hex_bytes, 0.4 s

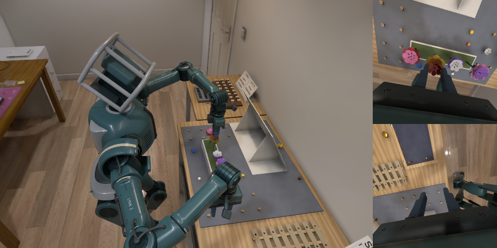R 133 780 451, 0 100 0, -99 0 -17, 42. L 157 798 884, 0 100 0, 15 0 -99, 29. Base. Camera 1000, 1 64 77, 100 -2 0

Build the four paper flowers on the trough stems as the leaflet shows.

8008008008008008009E28027FF86A7F97E581EC1C800800800
